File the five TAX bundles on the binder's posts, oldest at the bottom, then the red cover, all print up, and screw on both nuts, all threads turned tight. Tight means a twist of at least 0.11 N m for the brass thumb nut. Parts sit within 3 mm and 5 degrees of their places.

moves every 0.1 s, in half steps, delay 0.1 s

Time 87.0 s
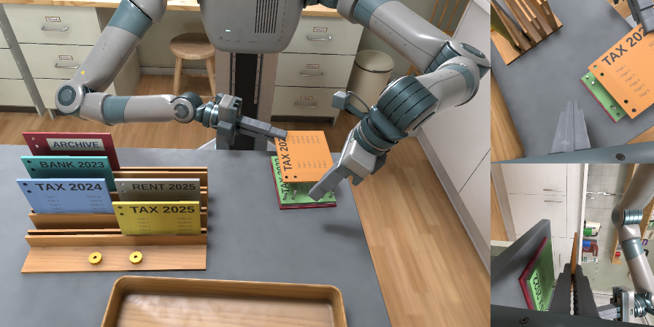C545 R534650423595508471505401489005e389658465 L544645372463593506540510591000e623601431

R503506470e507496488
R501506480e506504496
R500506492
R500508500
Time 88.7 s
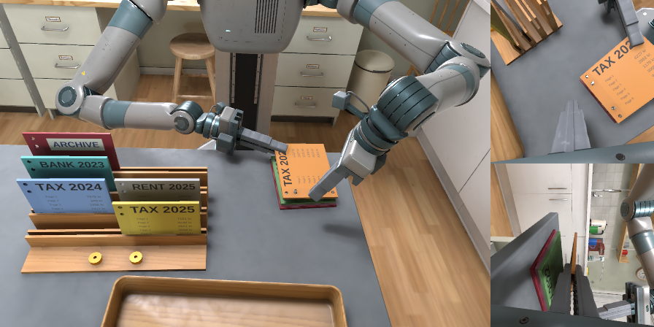C545 R535656417595512471508401485007e391658463 L544645372463593506540510591000e623601431

hold
R500498504500500498516
hold
hold
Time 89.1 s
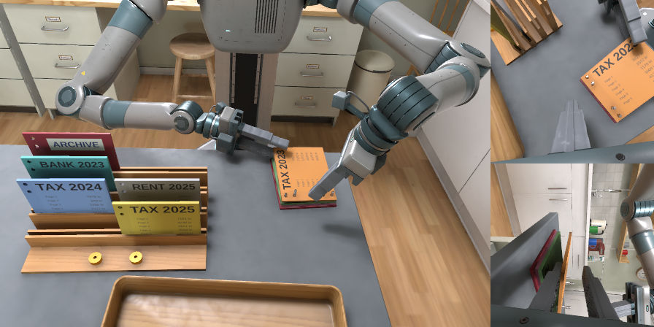C545 R535656417595512471508401485036e391658463 L544645372463593506540510591000e623601431

hold
R500498502500500500515
hold
hold
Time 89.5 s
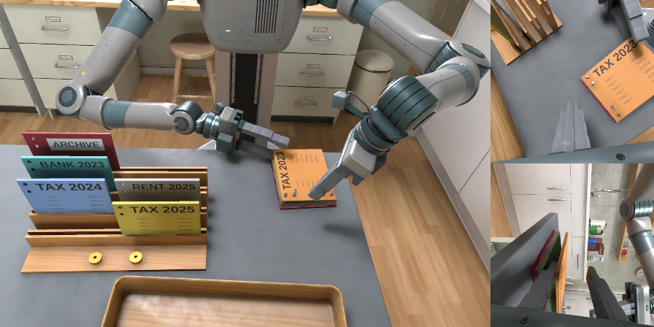C545 R535656418595511471507401485053e391658464 L544645372463593506540510591000e623601431

hold
R498496510
R493498522
R488498540
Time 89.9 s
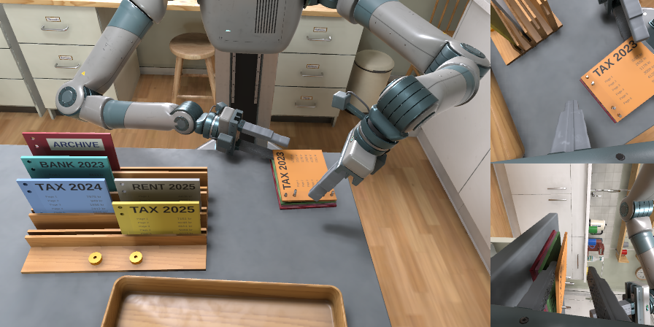C545 R535656418595511471507401485053e391658464 L544645372463593506540510591000e623601431

R483498555
R474498553502496506500e474502533
R461496532507490514500
R444494497515486525497e438392447
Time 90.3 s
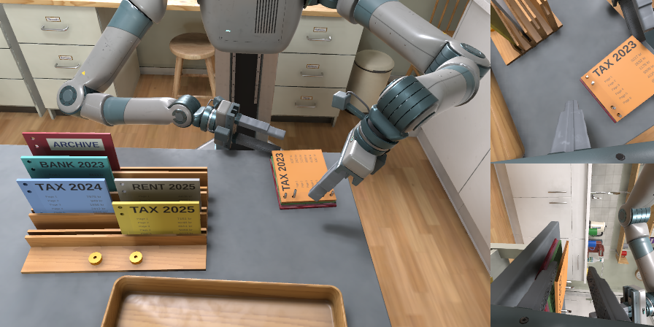C545 R532656425595512471508402484053e388661470 L544645372463593506540510591000e623601431

R432490463525486533500e439360423
R423484438530490539493e453358424
R419472426534494546500e469362425
R415464422536500550487e485366427
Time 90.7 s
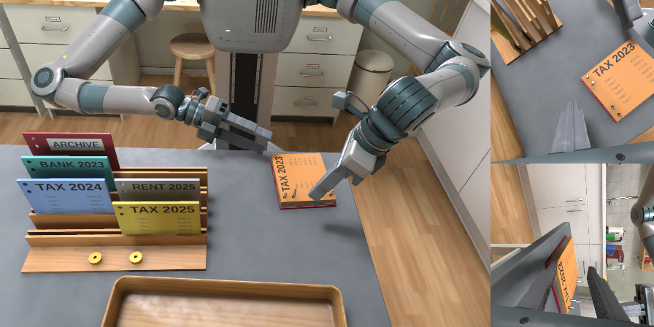C545 R523655423594528479523406476053e378641461 L544645372463593506540510591000e623601431

R414454420538508554500
R412450420538514554495
R412446420536522556500
R411444422532528555495
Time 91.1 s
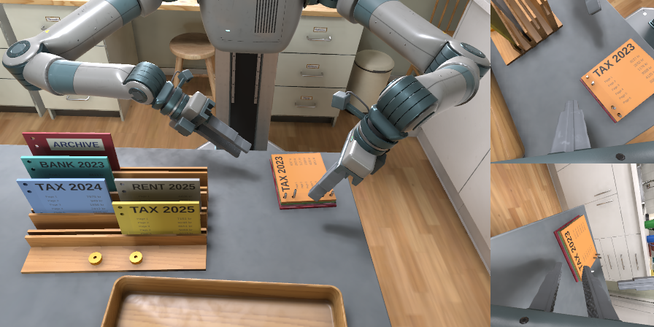C545 R506648407578561489550427454035e377619449 L544645372463593506540510591000e623600431

R411442424528534555500
R411442428526538555495
R409444430522540555500
R409446432520542555495
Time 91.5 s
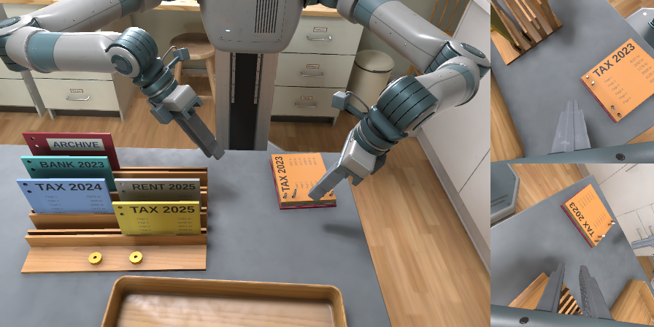C545 R490639393552585490559456433025e382600439 L544645372463593506540510591000e623600431

R407450436516544555500e554404460
R405452438514546555500
R403456442509548556500
R400462443505548556500
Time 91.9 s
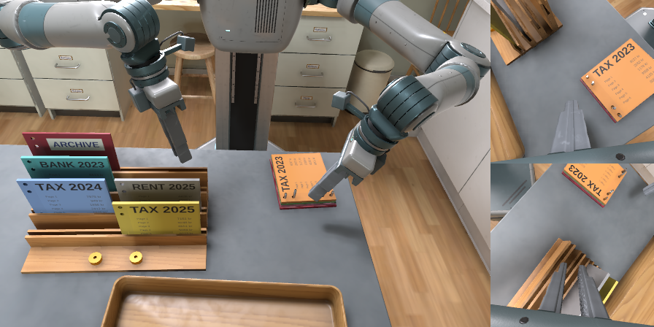C545 R474630381521597491550482415020e390583432 L544645372463593506540510591000e623600431

R396470445501548556500e561414479
R394476447500548554500e561402487
R392484451498546554500e560402493
R400492457496540548500e558422493
